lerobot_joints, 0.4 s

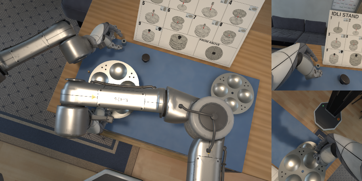R joints 93 15 -71 99 -103 99 97, 476 106 181, 80 -1 -60, -59 -12 -80, 0, tips 19 49 129, 22 61 133, 9 61 131, -11 43 71. L joints 60 55 -61 84 -125 36 -95, 763 160 81, 21 -61 -77, -94 -33 1, 21, tips 14 -25 134, 16 -77 135, 7 -47 80, -11 -44 71. Torso joints 652. Base. Camera 314 -44 1039, 27 8 -96, 30 -95 0
{"right_j1.pos": 93.3, "right_j2.pos": 14.8, "right_j3.pos": -71.2, "right_j4.pos": 99.3, "right_j5.pos": -103.0, "right_j6.pos": 99.1, "right_j7.pos": 97.0, "right_grip.pos": 0, "right_thumb_x.pos": 18.7, "right_thumb_y.pos": 48.8, "right_thumb_z.pos": 129.4, "right_index_x.pos": 22.3, "right_index_y.pos": 61.3, "right_index_z.pos": 132.9, "right_middle_x.pos": 9.1, "right_middle_y.pos": 60.7, "right_middle_z.pos": 130.9, "right_ring_x.pos": -10.6, "right_ring_y.pos": 43.4, "right_ring_z.pos": 71.3, "left_j1.pos": 59.7, "left_j2.pos": 55.1, "left_j3.pos": -61.3, "left_j4.pos": 83.6, "left_j5.pos": -124.6, "left_j6.pos": 36.3, "left_j7.pos": -95.3, "left_grip.pos": 21, "left_thumb_x.pos": 14.3, "left_thumb_y.pos": -24.7, "left_thumb_z.pos": 134.3, "left_index_x.pos": 15.9, "left_index_y.pos": -77.1, "left_index_z.pos": 135.4, "left_middle_x.pos": 7.2, "left_middle_y.pos": -47.5, "left_middle_z.pos": 79.9, "left_ring_x.pos": -11.0, "left_ring_y.pos": -43.7, "left_ring_z.pos": 71.2, "t1.pos": 652.5, "forward.pos": 0.0, "left.pos": 0.0, "turn_left.pos": 0.0}

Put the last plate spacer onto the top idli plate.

{"right_j1.pos": 92.3, "right_j2.pos": 14.8, "right_j3.pos": -70.9, "right_j4.pos": 97.3, "right_j5.pos": -101.0, "right_j6.pos": 99.2, "right_j7.pos": 95.2, "right_grip.pos": 0, "right_thumb_x.pos": 26.3, "right_thumb_y.pos": 81.2, "right_thumb_z.pos": 106.9, "right_index_x.pos": 21.4, "right_index_y.pos": 44.8, "right_index_z.pos": 125.1, "right_middle_x.pos": 4.9, "right_middle_y.pos": 44.9, "right_middle_z.pos": 121.6, "right_ring_x.pos": -10.6, "right_ring_y.pos": 43.5, "right_ring_z.pos": 71.8, "left_j1.pos": 60.0, "left_j2.pos": 53.2, "left_j3.pos": -62.0, "left_j4.pos": 80.0, "left_j5.pos": -123.5, "left_j6.pos": 34.8, "left_j7.pos": -97.4, "left_grip.pos": 21, "left_thumb_x.pos": 14.4, "left_thumb_y.pos": -24.2, "left_thumb_z.pos": 134.2, "left_index_x.pos": 15.8, "left_index_y.pos": -77.0, "left_index_z.pos": 135.3, "left_middle_x.pos": 7.1, "left_middle_y.pos": -47.5, "left_middle_z.pos": 80.0, "left_ring_x.pos": -11.0, "left_ring_y.pos": -43.7, "left_ring_z.pos": 71.3, "t1.pos": 652.4, "forward.pos": 0.0, "left.pos": 0.0, "turn_left.pos": 0.0}
